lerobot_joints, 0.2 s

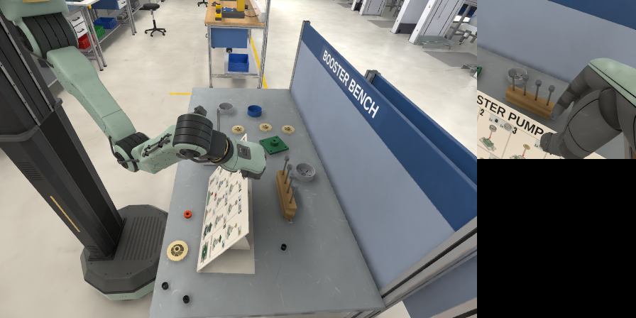R joints 42 44 89 43 -110 -13, 634 -285 320, -1 38 -93, 100 4 1, 17, tips 19 31 149, 20 81 150, 8 52 90, -13 48 80. Torso joints 689. Base. Camera 565 -767 808, 8 73 -68, 100 -6 4
{"j1.pos": 42.3, "j2.pos": 44.2, "j3.pos": 89.0, "j4.pos": 43.1, "j5.pos": -110.0, "j6.pos": -13.3, "grip.pos": 15, "thumb_x.pos": 19.4, "thumb_y.pos": 30.7, "thumb_z.pos": 148.7, "index_x.pos": 20.3, "index_y.pos": 81.2, "index_z.pos": 149.7, "middle_x.pos": 8.0, "middle_y.pos": 52.4, "middle_z.pos": 89.7, "ring_x.pos": -13.4, "ring_y.pos": 48.4, "ring_z.pos": 80.1, "t1.pos": 688.9, "forward.pos": 0.0, "left.pos": 0.0, "turn_left.pos": 0.0}

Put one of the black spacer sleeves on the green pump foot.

{"j1.pos": 47.1, "j2.pos": 47.8, "j3.pos": 80.0, "j4.pos": 46.2, "j5.pos": -109.0, "j6.pos": -18.4, "grip.pos": 15, "thumb_x.pos": 19.2, "thumb_y.pos": 31.0, "thumb_z.pos": 148.7, "index_x.pos": 19.9, "index_y.pos": 81.8, "index_z.pos": 149.6, "middle_x.pos": 8.0, "middle_y.pos": 52.2, "middle_z.pos": 89.6, "ring_x.pos": -14.1, "ring_y.pos": 48.4, "ring_z.pos": 79.9, "t1.pos": 688.9, "forward.pos": 0.0, "left.pos": 0.0, "turn_left.pos": 0.0}
